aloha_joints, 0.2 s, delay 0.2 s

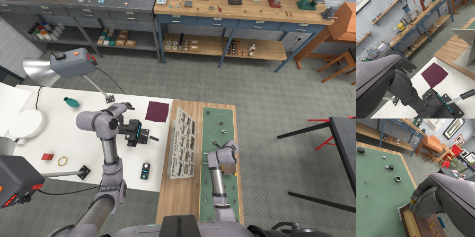R joints -22 -5 105 -38 -64 67, 313 -327 115, 0 1 -100, 53 -85 0, 9, tips 15 34 124, 21 59 125, 5 58 125, -12 43 56, -28 40 51. L joints 8 10 122 21 -94 -10, 480 270 319, 0 0 -100, -94 34 0, 96, tips 15 12 123, 26 -105 124, 5 -106 125, -16 -106 122, -40 -102 103. Torso joints 732. Base. Head -3 69. Camera 216 -3 939, 36 -2 -93, -5 -100 0
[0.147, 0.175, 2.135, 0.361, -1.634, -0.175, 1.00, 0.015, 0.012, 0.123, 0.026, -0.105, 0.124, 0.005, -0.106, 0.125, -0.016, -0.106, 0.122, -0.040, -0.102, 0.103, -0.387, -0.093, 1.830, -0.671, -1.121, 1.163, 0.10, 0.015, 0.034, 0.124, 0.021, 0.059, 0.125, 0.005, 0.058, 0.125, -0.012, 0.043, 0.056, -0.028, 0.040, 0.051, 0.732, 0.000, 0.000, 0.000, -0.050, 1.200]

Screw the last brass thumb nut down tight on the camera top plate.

[0.148, 0.175, 2.135, 0.363, -1.635, -0.174, 1.00, 0.015, 0.012, 0.123, 0.026, -0.105, 0.124, 0.005, -0.106, 0.125, -0.016, -0.106, 0.122, -0.040, -0.102, 0.103, -0.150, -0.145, 1.622, -0.772, -1.645, 1.831, 0.00, 0.017, 0.045, 0.121, 0.020, 0.051, 0.123, 0.005, 0.053, 0.123, -0.012, 0.043, 0.056, -0.027, 0.040, 0.051, 0.732, 0.000, 0.000, 0.000, -0.050, 1.200]
